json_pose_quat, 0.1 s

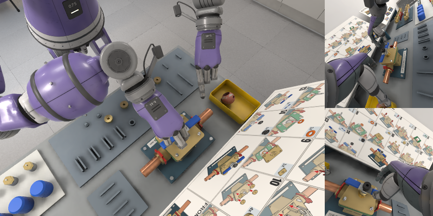R 539 -29 151, 16 9 -98, 99 -8 15, 32, tips 15 23 124, 24 70 126, 7 70 125, -10 40 66. L 472 148 146, 20 0 -98, -67 73 -13, 72, tips 15 13 123, 15 -106 124, 6 -44 75, -10 -40 66. Base. Camera 655 -160 605, -37 30 -88, 66 75 -2
{"right": {"position": [0.539, -0.029, 0.151], "rotation": [0.020, 0.731, 0.677, 0.088], "gripper": 0.032, "thumb": [0.015, 0.023, 0.124], "index": [0.024, 0.070, 0.126], "middle": [0.007, 0.070, 0.125], "ring": [-0.010, 0.040, 0.066]}, "left": {"position": [0.472, 0.148, 0.146], "rotation": [0.093, -0.365, 0.926, -0.036], "gripper": 0.072, "thumb": [0.015, 0.013, 0.123], "index": [0.015, -0.106, 0.124], "middle": [0.006, -0.044, 0.075], "ring": [-0.010, -0.040, 0.066]}, "base": [0.000, 0.000, 0.000]}

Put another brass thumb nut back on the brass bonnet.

{"right": {"gripper": 0.047, "thumb": [0.015, 0.003, 0.126], "index": [0.021, 0.093, 0.127], "middle": [0.005, 0.048, 0.102]}}
